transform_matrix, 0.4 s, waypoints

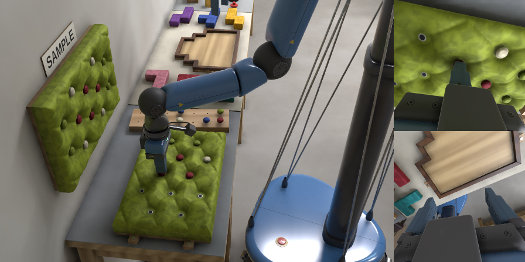R 505 -259 218, 0 0 -100, 0 -100 0, 94. L 394 487 60, 0 0 -100, 26 -97 0, 0. Base. Camera -66 1231 886, 33 -71 -63, -92 -40 -3
right matrix: 1.000 0.000 0.000 0.505 0.000 -1.000 0.001 -0.259 0.000 -0.001 -1.000 0.218; gripper: 0.094
left matrix: 0.967 0.255 -0.001 0.394 0.255 -0.967 -0.001 0.487 -0.001 0.001 -1.000 0.060; gripper: 0.000
base: 0.000 0.000 0.000

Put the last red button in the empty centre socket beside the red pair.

right matrix: 1.000 0.000 0.000 0.506 0.000 -1.000 0.000 -0.259 0.000 0.000 -1.000 0.219
left matrix: 0.967 0.255 0.001 0.387 0.255 -0.967 0.002 0.453 0.001 -0.002 -1.000 0.082; gripper: 0.035
base: 0.001 0.000 0.000
